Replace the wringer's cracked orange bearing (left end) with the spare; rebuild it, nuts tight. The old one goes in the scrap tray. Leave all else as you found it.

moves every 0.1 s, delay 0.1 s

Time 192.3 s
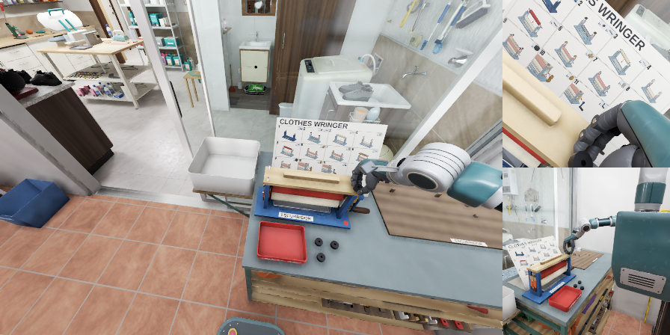C546 R584607333501600499492501600018t516531624i524563625m506563625r490540558l479540553e625547237

R500497500501461500500m500493497r500501499l500501499
R500497500501460500500
R500498500500458500500e498505517
R499498500500456501500t498512496r499501499
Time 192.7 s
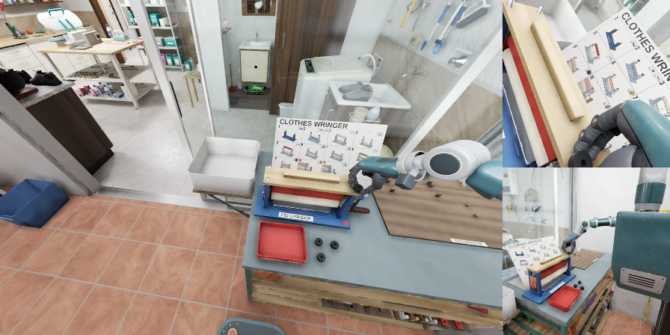C546 R584607333501600500439501579018t516531624i524563625m506564625r490542557l478541551e624549240

R499498500500452501500
R499498500500448500500
R499498500500445500500
R498498499500445500500e482499550
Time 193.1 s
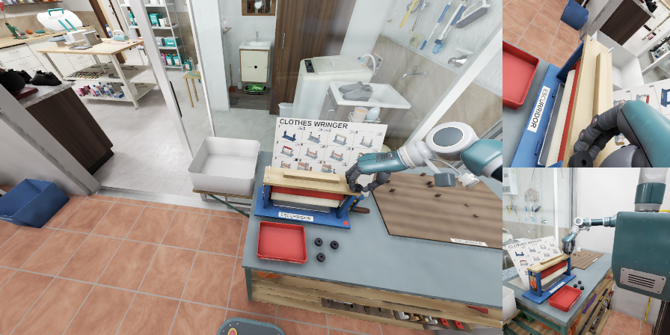C546 R584607334501600500402501522018t516531624i524563625m507564625r490542556l478541551e621550255

R498499499500445500500
R498499499499445500500e475496549
R498499499499445500500
R498499499499444499500e474495538
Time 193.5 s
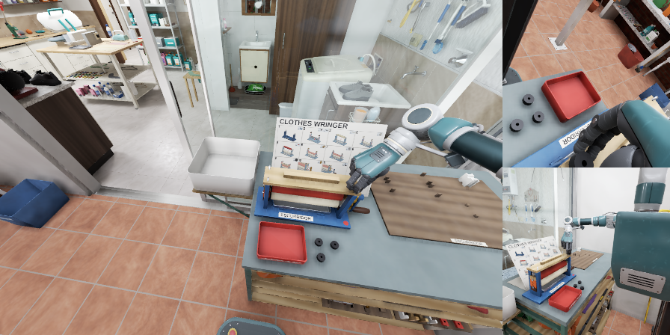C546 R584607333500600501415500447018t515530624i524562625m507564625r490542556l478541551e612549273

R498499499500444499500
R498499499500445499500t502513497r500501499e479493526
R498499499499445499500e482487518
R498498499499448499500e485484514
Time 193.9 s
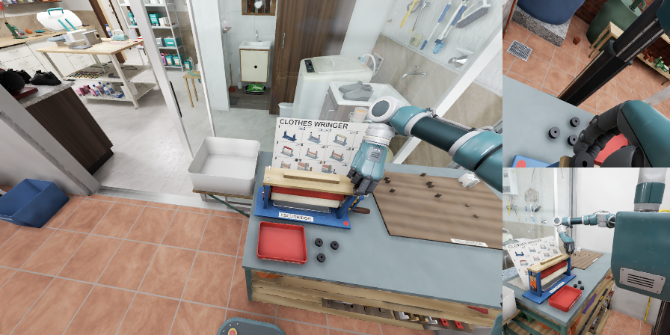C546 R584606333499600501477501403018t514530624i524562625m507563625r490543556l478541551e604545282

R498497498499466499500
R498496498
hold
hold
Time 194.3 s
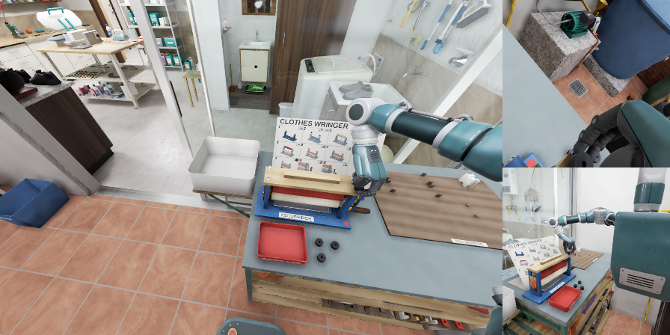C546 R584606333500600500517500401018t515530625i524562625m507563625r490543556l478541551e602542284

hold
hold
R499493499
R499487499e498492500
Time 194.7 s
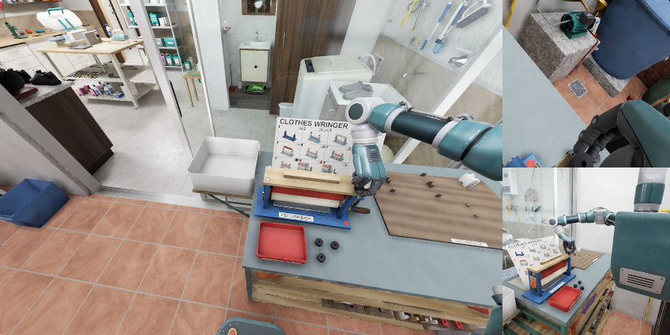C546 R584605333500600500517500401018t515530625i524562625m507563625r490543556l478541551e602542284

R498481498501504500500t502514496e497484500
R497479497501509499500e498484498
R495480490500519500500e504488492
R493485479499529500500
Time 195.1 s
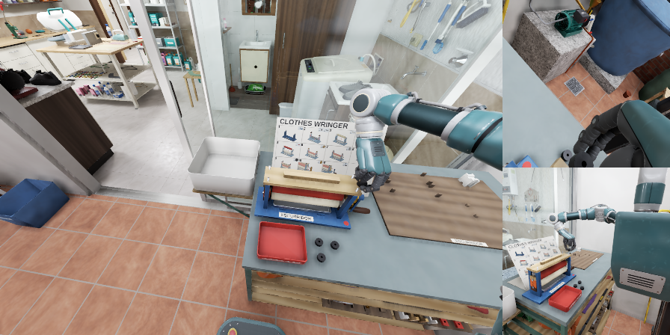C546 R584598333501600501508501400018t515530625i524562625m507563625r490543556l478541551e602536282

R488493466500539500500
R485502457500545500500e532505456
R484513454500550501500e534510447
R484523458500552501500e533517441
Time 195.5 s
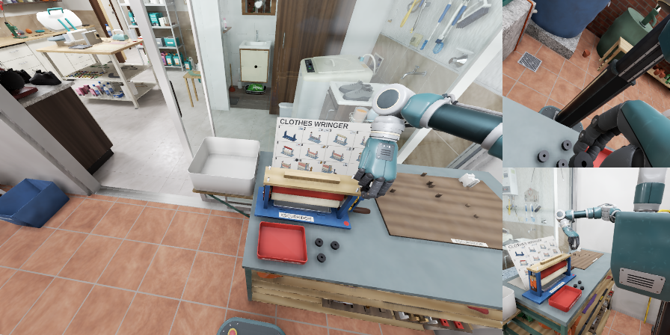C546 R579597319501600501453501412018t515530625i524562625m507563625r490543556l478541551e614537265

R486534464500553501500e529525439
R488542470500552501500e523527439
R490548474500551501500e517528440
R490549476501551501500e512531439
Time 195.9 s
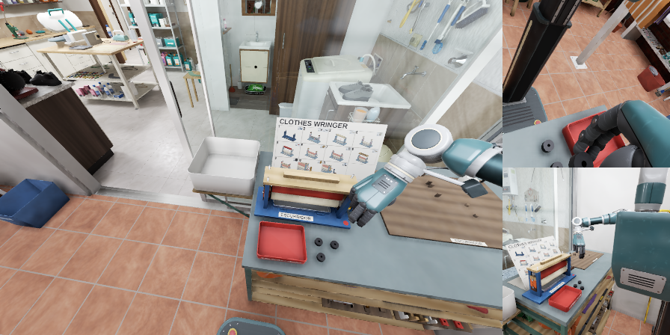C546 R574612305501600500406501466018t515530625i524562625m507563625r490543556l478541551e624547242

R491550477501550501500
R492548478501548501500
R493543483501541500500
R495538490501533500500
